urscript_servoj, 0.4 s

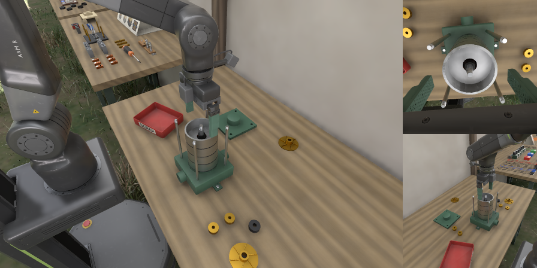R joints 16 20 98 0 62 -17, 422 -176 220, 0 0 -100, 1 -100 0, 109. Torso joints 433. Camera 206 -574 604, 34 63 -70, 86 -51 -4
servoj([0.2876, 0.3502, 1.7018, -0.0035, 1.0894, -0.2999])
rq_move(2)
set_torso([0.433])

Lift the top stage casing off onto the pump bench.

servoj([0.2868, 0.4162, 1.7573, -0.0009, 0.9689, -0.2997])
rq_move(94)
